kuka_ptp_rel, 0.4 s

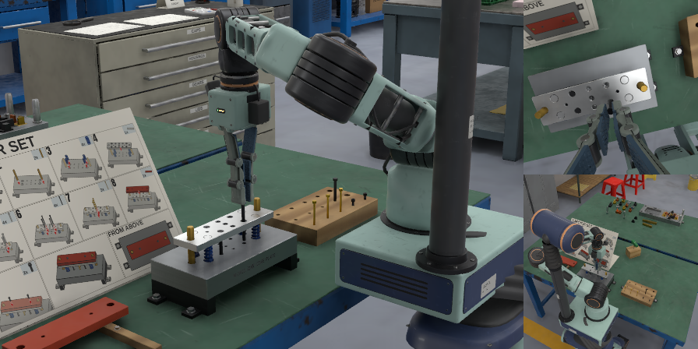R joints -101 67 -111 131 58 90 -35, 303 150 983, 0 -1 -100, 0 -100 1, 8. Torso joints 320. Base. Camera -624 1220 1484, 60 -73 -32, -77 -63 -1

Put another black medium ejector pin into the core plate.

PTP_REL {A1 0.35, A2 1.08, A3 4.54, A4 2.41, A5 3.84, A6 -3.30, A7 -0.86}
GRIP(0.4)
